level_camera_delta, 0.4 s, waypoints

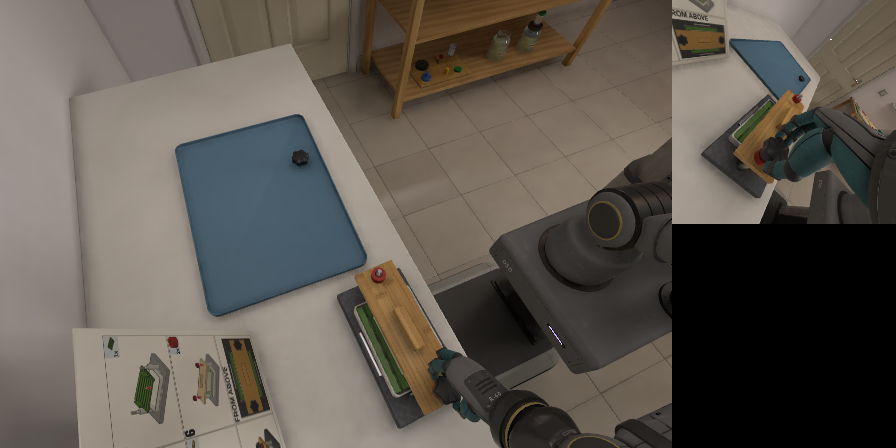R 158 537 48, -1 100 0, -41 0 91, 32, tips 13 16 104, 21 61 105, 4 60 106. Base. Camera 674, 1 87 49, 100 -1 0

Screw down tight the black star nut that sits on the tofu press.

R500499499500524500502t500499500i500501500m500501500 B500500500
